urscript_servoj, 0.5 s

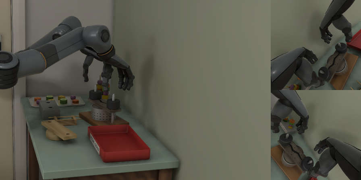R joints 67 32 -45 74 60 -69 13, 730 -52 957, 0 0 -100, 83 55 0, 61, tips 17 8 124, 27 86 125, 6 86 125, -16 86 121. L joints 49 18 -26 90 19 -93 38, 680 81 959, 0 -1 -100, -100 2 0, 62, tips 17 -8 124, 27 -86 125, 6 -86 125, -16 -86 121. Torso joints 586. Camera 475 -1632 1344, 20 95 -24, 98 -19 5
servoj([1.1654, 0.5612, -0.7882, 1.2895, 1.0417, -1.1973, 0.2195]) # right
rq_move(92) # right
set_thumb([0.017, 0.008, 0.124]) # right
set_index([0.027, 0.086, 0.125]) # right
set_middle([0.006, 0.086, 0.125]) # right
set_ring([-0.016, 0.086, 0.121]) # right
servoj([0.8620, 0.3103, -0.4610, 1.5747, 0.3236, -1.6213, 0.6658]) # left
rq_move(91) # left
set_thumb([0.017, -0.008, 0.124]) # left
set_index([0.027, -0.086, 0.125]) # left
set_middle([0.006, -0.086, 0.125]) # left
set_ring([-0.016, -0.086, 0.121]) # left
set_torso([0.586])

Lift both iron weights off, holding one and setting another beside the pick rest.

servoj([1.0905, 0.5415, -0.8144, 1.2717, 1.0002, -1.1163, 0.2013]) # right
servoj([0.7680, 0.3088, -0.5035, 1.5681, 0.2712, -1.5237, 0.6770]) # left
rq_move(90) # left
set_thumb([0.017, -0.007, 0.124]) # left
